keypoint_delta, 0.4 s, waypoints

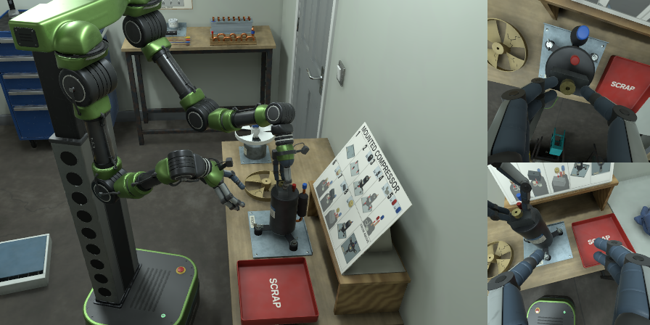R -7 916 1089, 71 71 -6, -9 0 -100, 75, tips 0 -47 145, 12 46 147, -12 46 147. L 138 949 1204, -1 100 2, 24 2 -97, 34, tips 0 26 145, 12 -25 147, -12 -25 147. Base. Camera 2017, 0 59 81, 100 -1 0

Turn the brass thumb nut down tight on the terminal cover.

R500500500500500504499500495t500501500i500500500m500500500 L500507500498500507500500495t500496500i500505500m500504500 B500500500
